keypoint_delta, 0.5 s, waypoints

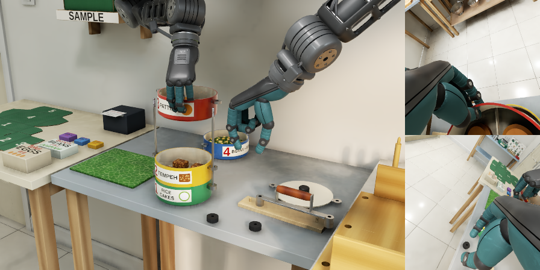R 88 293 788, 0 100 0, -85 0 52, 16, tips 15 25 124, 15 69 126, 6 43 74, -10 41 66. L -52 276 1000, 7 97 24, 12 -25 96, 0, tips 16 -39 124, 27 -50 124, 7 -52 125, -10 -43 56. Base. Camera 1294, 0 33 95, 100 0 0

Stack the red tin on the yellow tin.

R500500500496500503504500498t500500500i500500500m500500500r500500500 L492506486500500502502501502t505463479i492515493m497519488r500500500 B500500500
